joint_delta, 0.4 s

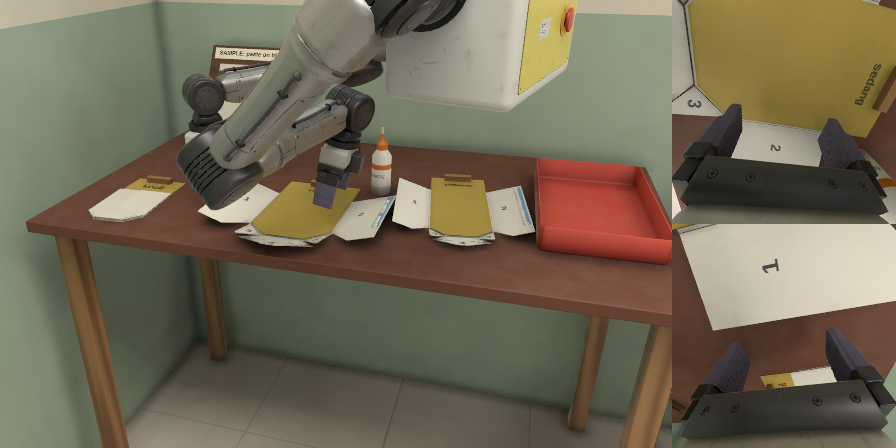R joints 58 7 -77 65 58 -84 -140, 565 2 58, 0 0 -100, -27 96 0, 94. L joints 45 7 -91 108 34 -103 112, 309 -66 55, 20 6 -98, 27 -96 -1, 94. Torso joints 413. Base. Camera -292 878 516, 48 -77 -43, -85 -53 0

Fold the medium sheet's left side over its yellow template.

R481489491468483532495500 L486507476469474549493500 T501
